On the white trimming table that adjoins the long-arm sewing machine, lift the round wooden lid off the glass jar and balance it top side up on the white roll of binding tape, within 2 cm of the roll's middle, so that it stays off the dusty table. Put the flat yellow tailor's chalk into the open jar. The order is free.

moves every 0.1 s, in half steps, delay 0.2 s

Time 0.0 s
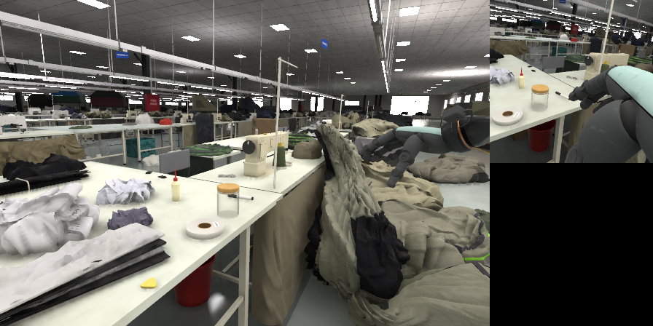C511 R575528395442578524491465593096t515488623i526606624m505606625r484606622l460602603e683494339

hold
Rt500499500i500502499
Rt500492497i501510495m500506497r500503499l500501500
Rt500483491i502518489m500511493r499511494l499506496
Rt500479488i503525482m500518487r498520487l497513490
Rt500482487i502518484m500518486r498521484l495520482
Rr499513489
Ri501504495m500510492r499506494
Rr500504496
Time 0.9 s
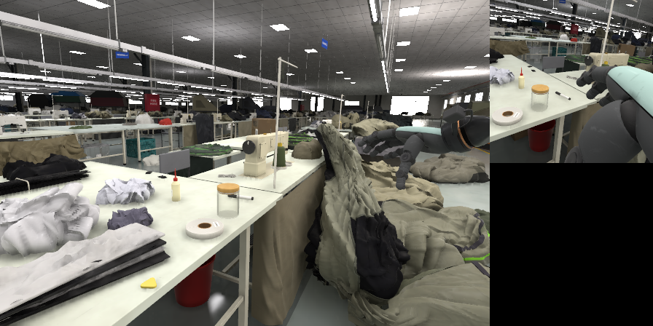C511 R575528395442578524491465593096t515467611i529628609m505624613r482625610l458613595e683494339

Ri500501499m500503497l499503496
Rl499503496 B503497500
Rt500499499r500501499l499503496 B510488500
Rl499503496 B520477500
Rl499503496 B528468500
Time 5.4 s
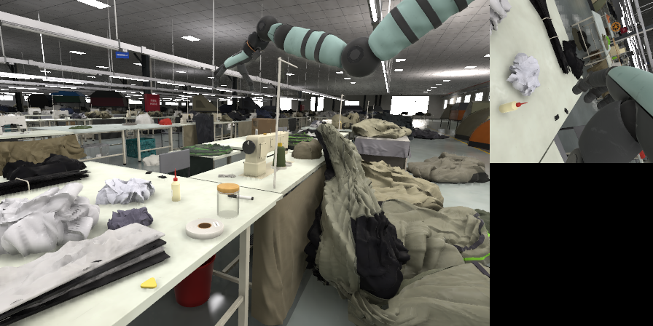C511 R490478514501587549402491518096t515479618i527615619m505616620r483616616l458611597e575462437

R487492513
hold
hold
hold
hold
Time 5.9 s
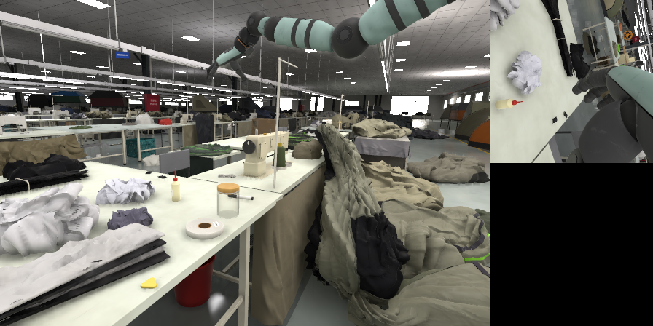C511 R485475520504585553401497512096t515479618i527615619m505616620r483616616l458611597e570452440

R500504500
R500510500e500512500
R501516498e500520500
R501522498e500526500
R500528500e500530500
R500538500e500538500
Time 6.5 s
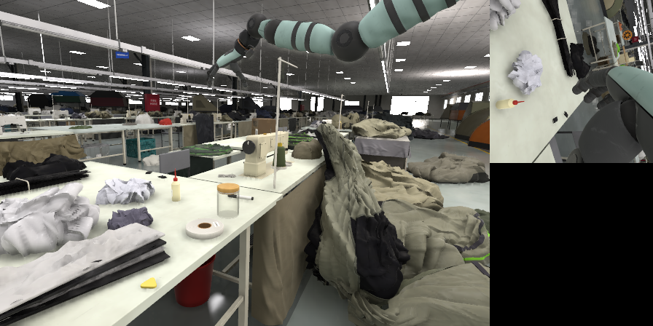C511 R485477519504585553401497512096t515479618i527615619m505616620r483616616l458611597e570456440

R500544500e500542500
R500548500e501544498
R500552500e501546498
R500550500e501546498
R500544500e500544500
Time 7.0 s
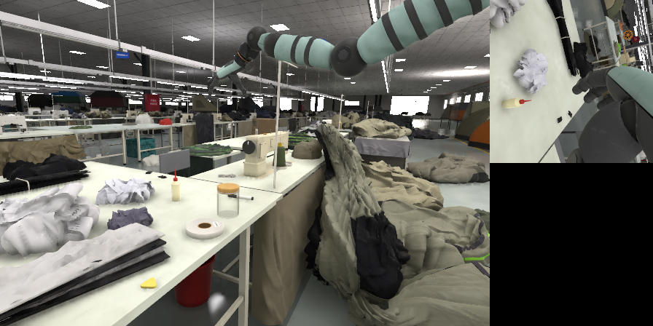C511 R485488519504585553401497512096t515479618i527615619m505616620r483616616l458611597e571465440

R499540502e500544500
R500544500e500544500
R500546500e501544498
R500540500e500542500
R500540500e500542500
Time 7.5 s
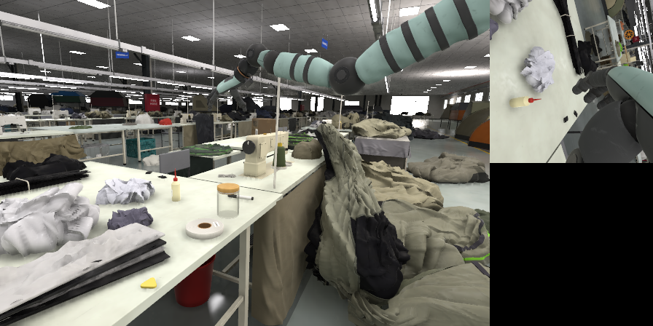C511 R485502519504585553401497512096t515479618i527615619m505616620r483616616l458611597e571480440

R500542500e500542500
R500542500e500542500
R500542500e500544500
R500544500e500544500
R500544500e500544500
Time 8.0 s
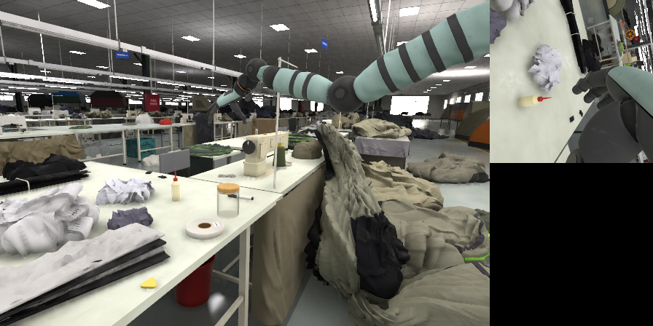C511 R485512519504585553401497512096t515479618i527615619m505616620r483616616l458611597e571489440

R500544500e500544500
R500544500e500544500
R500542500e500544500
R500542500e500544500
R500544500e500544500
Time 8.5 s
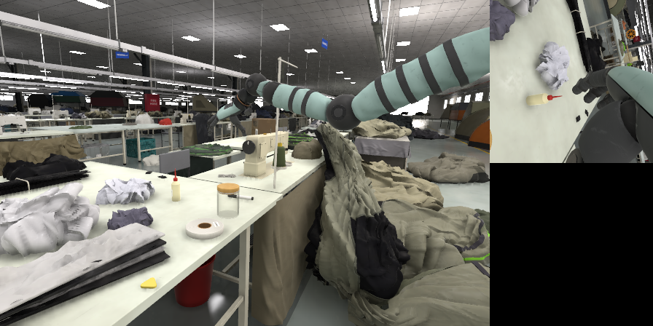C511 R485526519504585553401497512096t515479618i527615619m505616620r483616616l458611597e571504440

R500546500e501544498
R500542500e500542500
R500540500e500542500
R500540500e500542500
R500542500e500542500
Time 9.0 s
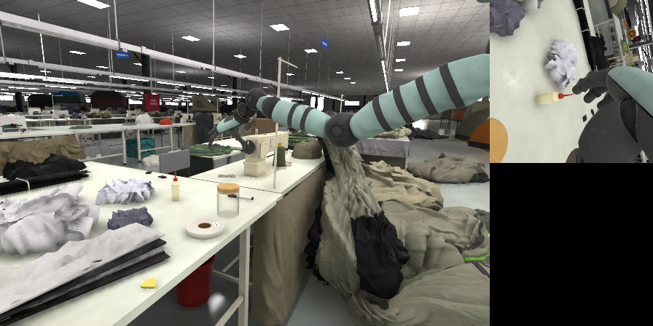C511 R485537519504585553401497512096t515479618i527615619m505616620r483616616l458611597e571513440

R500544500e500544500
R500544500e500544500
R500544500e500544500
R500544500e500544500
R500542500e500544500
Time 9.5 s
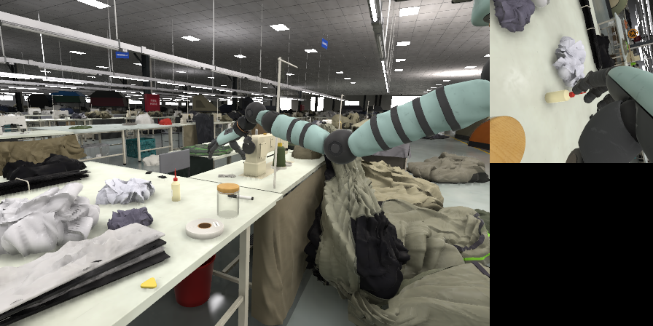C511 R485550519504585553401497512096t515479618i527615619m505616620r483616616l458611597e571527440

R500542500e500544500
R500542500e500544500
R500540500e500542500
R500534500e499540502
R500526500e499532502
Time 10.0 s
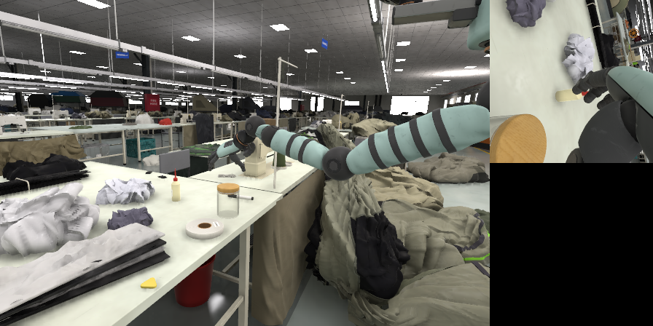C511 R485561519504585553401497512096t515479618i527615619m505616620r483616616l458611597e571539440

R500520500e500522500
R498512499e500512500
R498508499
hold
hold
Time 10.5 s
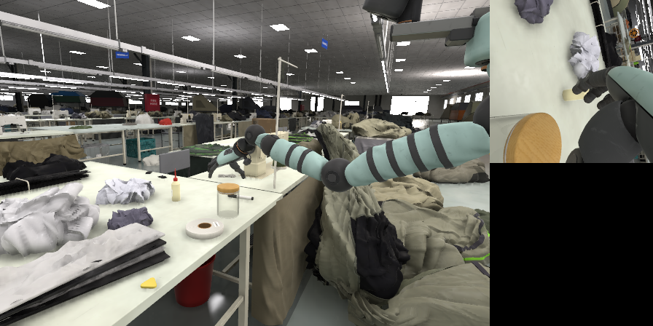C511 R485567519504585553401497512096t515479618i527615619m505616620r483616616l458611597e570545440

hold
R504518508
R505534517500498500500
R507546523
R504546527t500502501i500498501m500498501r500498501l500498501
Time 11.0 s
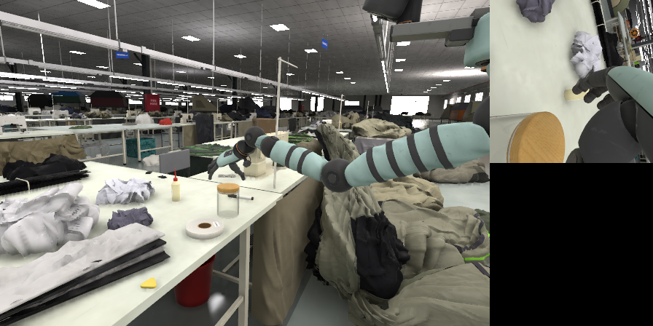C511 R485571521504585553401497512096t515479618i527615619m505616620r483616616l458611597e571545441

R502538523502500501500t500505503i499495503m500494503r501495503l501495503
R500526516l501495503
R501516508t500504503i499496503m500495503r500495503l501496503
Rt500501501i500496503m500497502r500496502l501497503
Rt500501501i500498501m500501500r500497502
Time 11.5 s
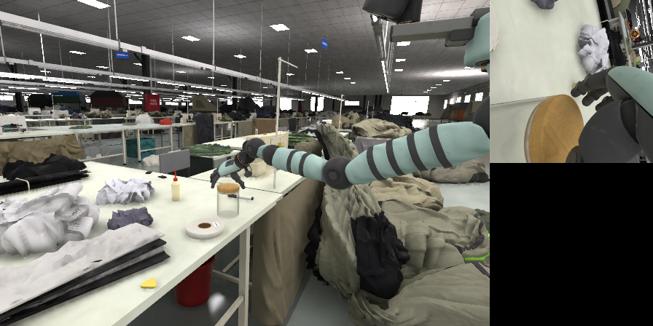C511 R486580526503585553401497511096t515483621i526610622m505610623r483611619l459606600e572543444

Rt500503499i499490503m500493501r501494502l501496503
Rt500501500i500497501m500498501r500499500l500498501
Rt500506502m500495501r500497501l501497502
Rt500508503m500495501r500496500l501496502
Rt500509502m500491500r501491501l501496502
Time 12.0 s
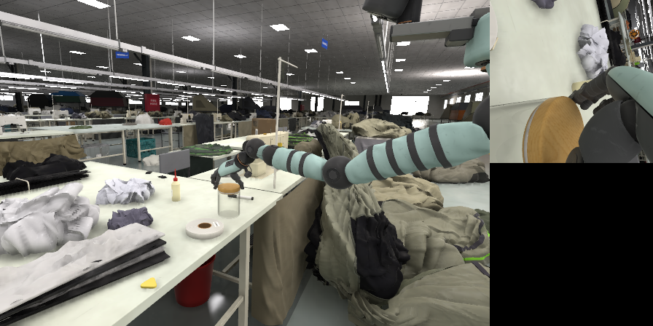C511 R486579526503585553401497511096t515486622i525601626m505605625r484606621l461600604e572543444

Rt500497499m500495500r501490500
Rm500496500r500495500
Rt500509502i500499500m500499500r500498500l501498501
Rt500521503i500495501m500497500
Rt500529503i499491502m500495500
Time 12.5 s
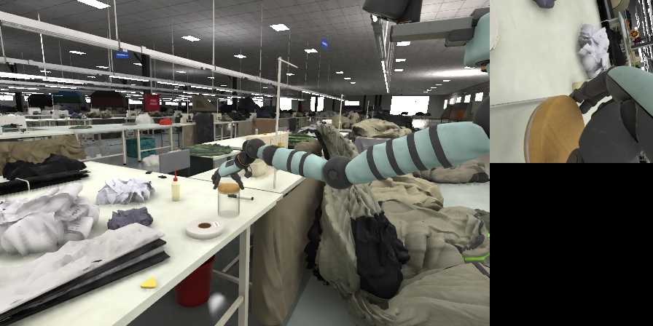C511 R486580526503585553401497511096t515488623i526602626m505597625r485596622l462596606e572543444

Rt501529503i499488503m500494500
R499500502499500494500t502526502m500494500
R497498500499500489500
R497496500499500489500m500493500
R501492498499500492500
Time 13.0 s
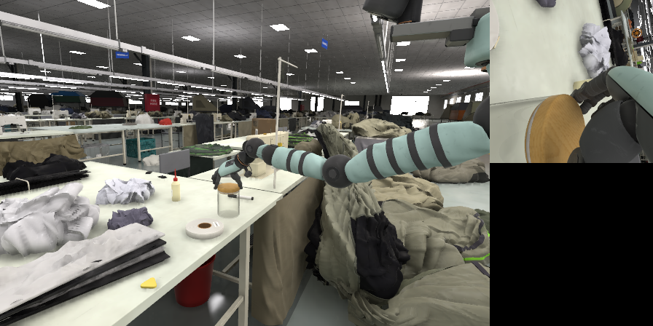C511 R486579526505585553401499511089t514495624i525601626m505597625r485596622l462594607e572542444

R501480498500500497500
R500466500501500506500
R500462500502500510500
R503468500501500508500
R500480500501500506500
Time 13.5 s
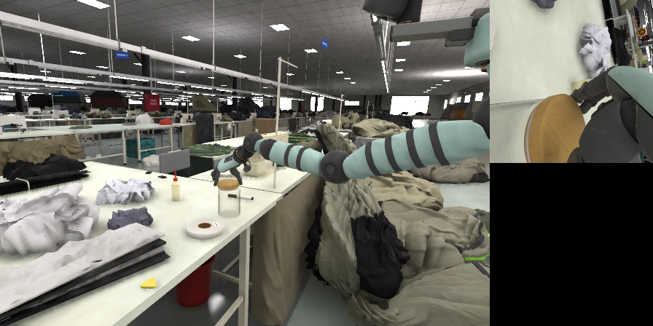C511 R486573526506584553401499511089t514495624i525601626m505598625r485596622l462594607e571540444

hold
hold
hold
R493496487500498500500t502524502i499487502m500491500
R484492469500496500500
R473492447500492500500
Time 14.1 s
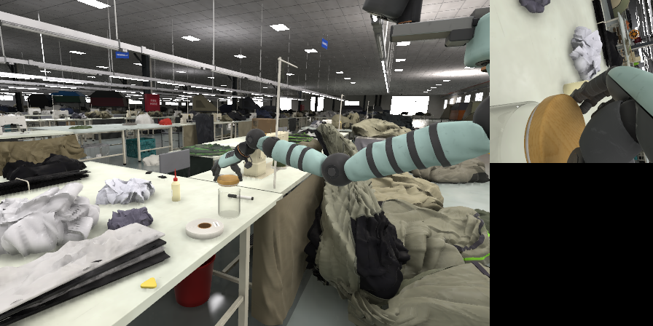C511 R486571526503584553401497511089t514495624i525601626m505598625r485596622l462594607e572541444

R465494435500488500500t503523502i499490502
R459506423498488499500
R454518417500486500500
R457542419500486500500
R464558427500488500500
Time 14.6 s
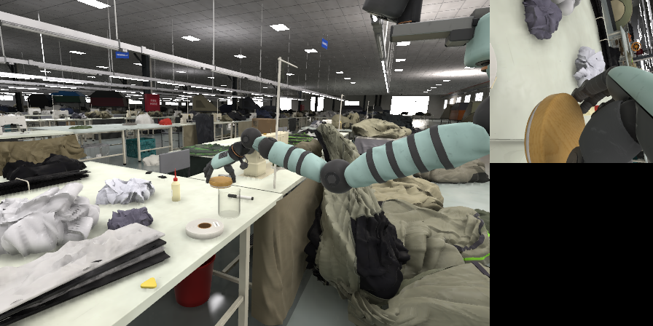C511 R477570509499585553400497502088t516495624i525600626m505598625r485596622l462594607e568547436

R468568438500490500500
R470568445500492500500t500522502
R477564456500494500500
R482556468499494502500
R489546481
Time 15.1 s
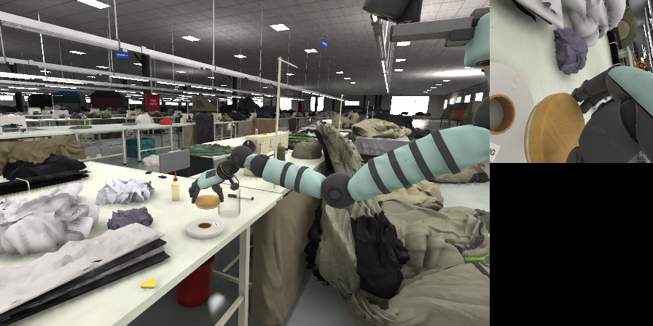C511 R468585493494585553400497493088t516495624i525600626m505598625r485596622l462594607e567553428

R496534492500498500500
R500520497
hold
hold
hold
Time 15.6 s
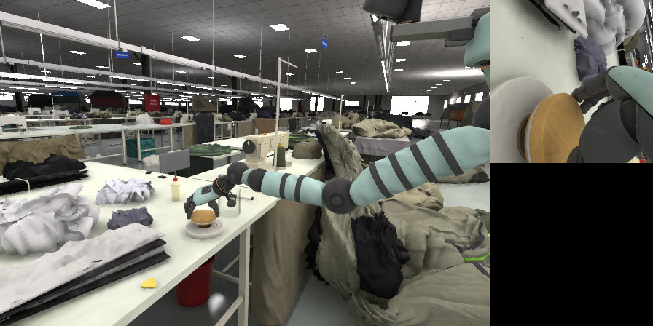C511 R465596487492585553401497490088t515495624i525600626m505598625r485596622l462594607e568555425

R505506494498500499500
R509514489
R508516491
R504514495
R500508500
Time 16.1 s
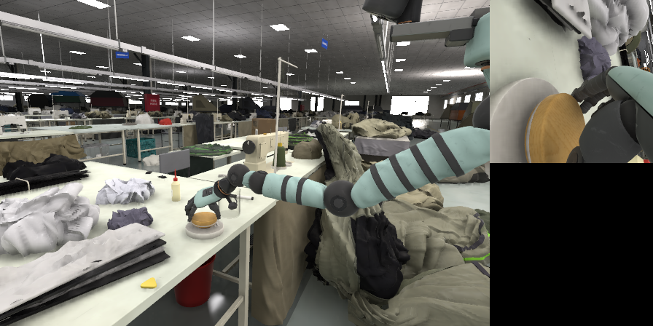C511 R467598486493585552401498490088t515495624i525600626m505598625r485596622l462594607e569557424

R500508500
hold
hold
hold
Rt501511502i500494502m500495501
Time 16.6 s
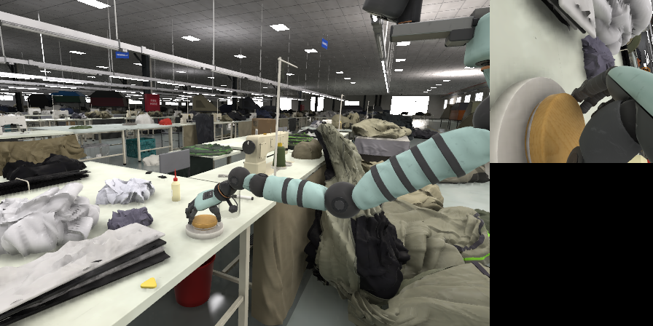C511 R467600486492585552401498490089t515495624i525600626m505598625r485596622l462594607e569558424

Rt501500500i500499500m500499500
Rt500499500i500499500m500501500r500501500
Ri500501500l500501500
Rt500499500m500502500r500502500l500502499
Ri500501500m500502500r500502500
Rt500496499i500504498m500505500r499506500l499505498
Rt500494499i501508497m500507500r499508500l499506497
Rt500494498i501508496r499508500l499506497
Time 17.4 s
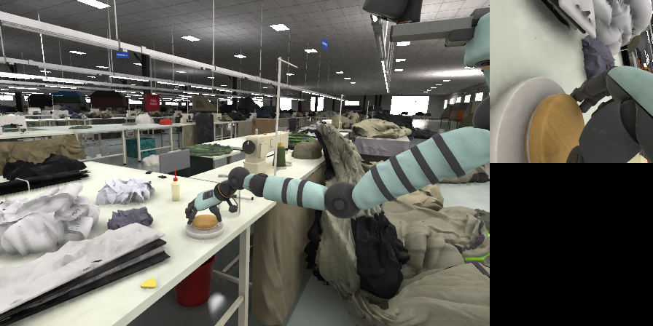C511 R467600486492585552401498490095t515492624i526603625m505601626r485598622l462594607e569558424

Rt501497499i501506497l499506497
Rt501501500i500500499
Ri500499501
R500490500t500499500i500502499m500502499r500502498l499503498
R500476500t500495497i501510495m500506496r499505496l499506496
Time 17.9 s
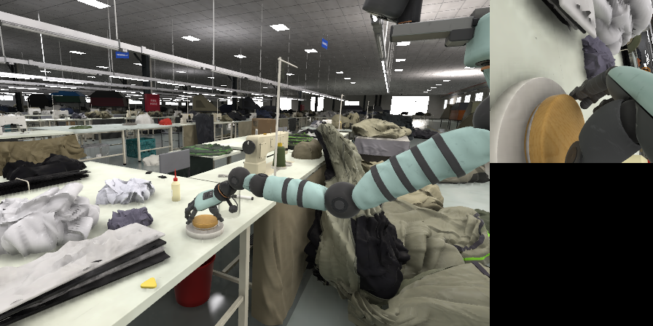C511 R467600486492585552401498490096t515486622i526605624m505607626r484607622l460602603e569558424

R499460494t500492496i501507496m500506496r499506496l499506496
R497452485t500494497
R492456475m500502499l499503497
R490468471
R492480475l499502498
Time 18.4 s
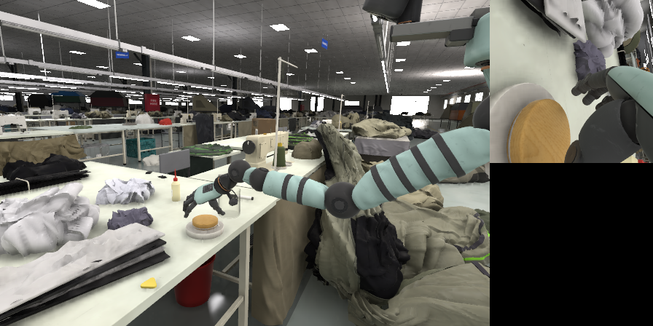C511 R466591484492585552401497490096t515480619i527613620m505613622r483613618l459608600e568558423

Rt500501499
hold
hold
hold
Ri500499500m500499500
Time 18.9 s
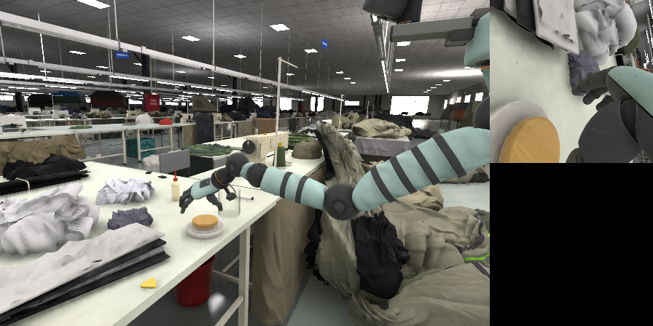C511 R465588480492585552401498490096t515481619i527613620m505613621r483613618l459607600e567558421

Rt500501502i500497502m500485501r501492502
Rt500505503i499495503m500455491r504460499l504482507
Rt500506504i499493504m500436465r506433475l511447500
Rt500506503m500452457r504442454l514433472
Rm500477464r502469453l509454453
Rm500494483l503483464
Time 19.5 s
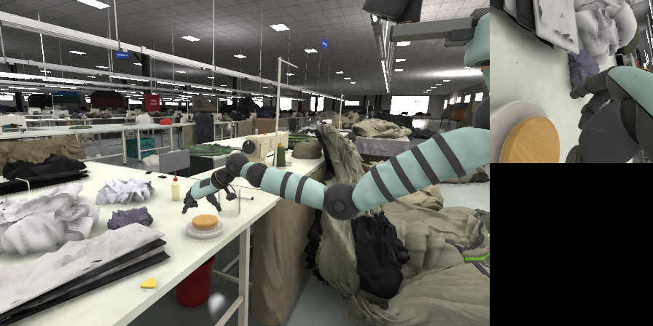C511 R465588480492585552401498490077t515486622i526607624m505549591r489547595l470553599e567558421

Rm500498494
Rr500500496l500500495
R496500492t500503501i500496501l500501496
R492498475498498499500t499506501i499493501
R484500453498496499500t499509501i499491501
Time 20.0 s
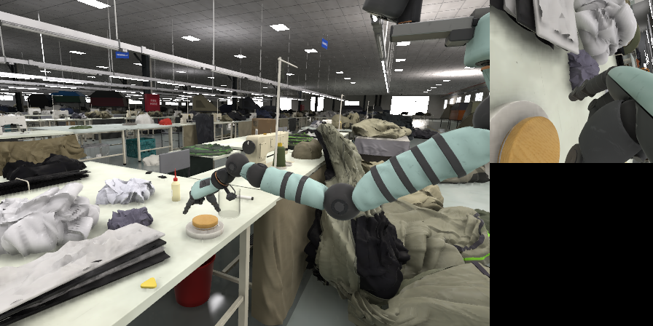C511 R465588479492585552401498490070t515488623i526604625m505544575r489540567l473537561e567558421

R478500436499494502500t500511500i499490500
R473500419499492502500t500511499i499490498
R469500408499492502500t500511493i499490493
R466504403497490503500t500510489i499490489
R465510400496490502500t500510485i499491486
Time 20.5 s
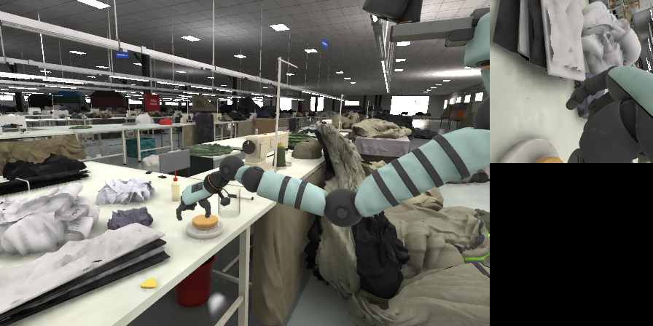C511 R458587461489586550401497484045t515505623i524587623m505544575r489540566l473537560e565560412

R467516404497490500500t500505498i500498500m500500499r500500499
R466520403497490503500t500499500i500501500m500500499r500500499
R467526404497490503500t500501497i500498496m500499500r500500501
R469532405497492500500t500501498i500498498m500499500r500500501
R468534410496492502500t501505499i500496500m500500497r500500498l500500498
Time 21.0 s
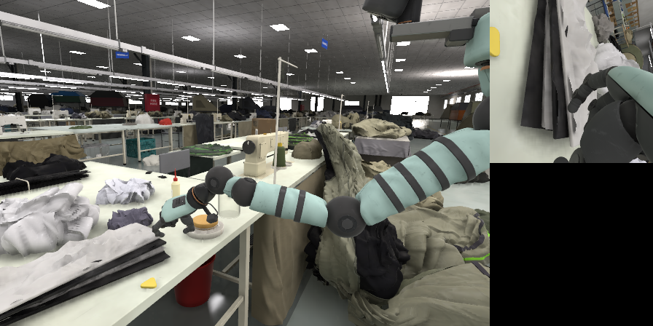C511 R449591436483587547403494475034t515513614i524580615m505544574r489540565l473537560e563561403

R470536414497492503500t500501498i500500498m500501500r500500499l500501500
R474536425499492502500t500501499i500498498l500501500
R478532436499492502500t500502499i500497498m500500498r500501498l500500498
R482530455t500499500i500501500m500500501r500500501l500499501
R491532472499498502500t500501499i500499499m500499500r500500501l500499500
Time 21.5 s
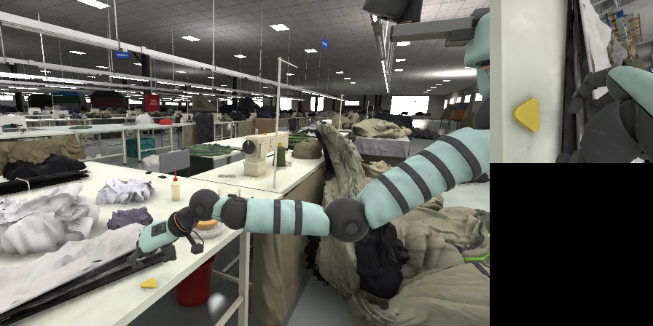C511 R441601413479587544405493468029t516516610i524576611m505544574r489540565l473538559e559559393

R497524487499498502500t500498498i500502499m500500502l500500502
R498510496
hold
hold
hold
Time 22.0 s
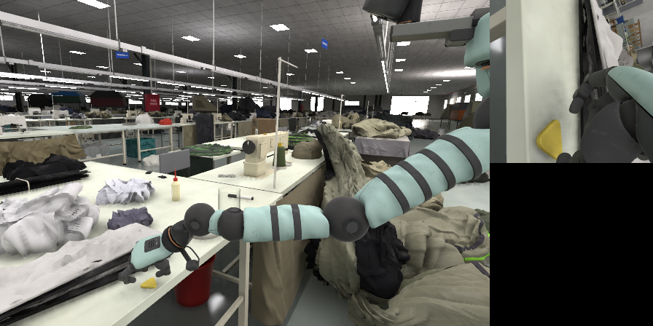C511 R439607407477587543406492466030t516515608i524577610m505544574r489540566l473538560e558557390

R502502501
R503504500
R503508500
R504508498
R504508498500498500500
R504508498
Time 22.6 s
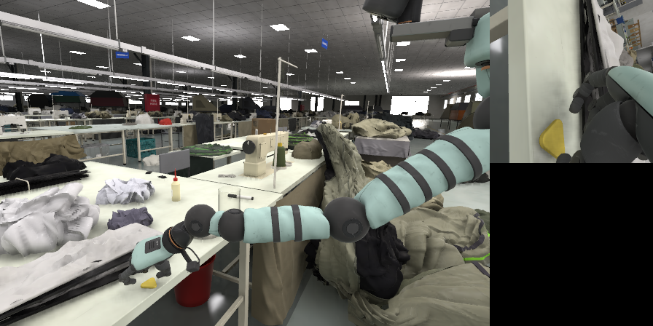C511 R440608407477587543406492466030t516515608i524577610m505544574r489540566l473538560e558558390

R503510500
R501508498
R500508500
R500508500
R500508500
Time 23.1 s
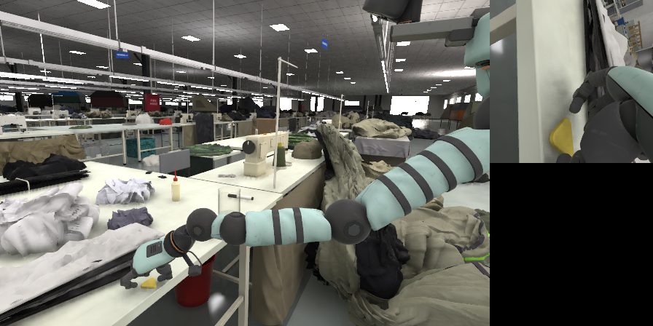C511 R441610407477587543406492466030t516515608i524577610m505544574r489540566l473538560e559559390

R498508499
R500500500
hold
hold
hold
